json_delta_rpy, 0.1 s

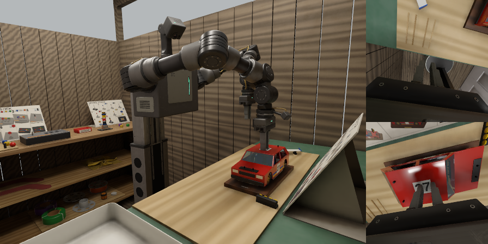R 569 -42 973, 0 0 -100, -9 -100 0, 19. L 396 263 1046, 1 0 -100, -11 -99 0, 15. Base. Camera 787 -906 1215, -58 80 -16, 82 58 -3

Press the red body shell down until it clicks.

{"right": {"position": {"x": 0.0, "y": 0.0, "z": 2.9}}, "left": {"position": {"x": 1.1, "y": 0.1, "z": -0.5}, "rotation": {"roll": 0.3, "pitch": 0.3, "yaw": 0.5}, "grip": 0.41}}
